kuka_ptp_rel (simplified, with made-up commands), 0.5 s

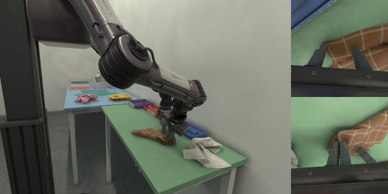R joints 18 32 -32 71 -63 -23 -116, 455 -168 41, 6 44 -90, -38 84 39, 2. L joints 40 -12 -43 28 -38 -60 39, 505 -46 20, 0 1 -100, -59 -81 0, 54. Torso joints 871. Base. Camera 69 -702 365, 42 88 -21, 91 -42 3

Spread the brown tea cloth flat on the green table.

R: PTP_REL {A1 0.03, A2 0.05, A3 0.02, A4 -0.03, A5 -0.05, A6 0.05, A7 -0.01}
R: GRIP(0.0)
L: PTP_REL {A1 0.33, A2 -0.98, A3 -0.04, A4 -2.50, A5 2.57, A6 1.23, A7 -0.46}
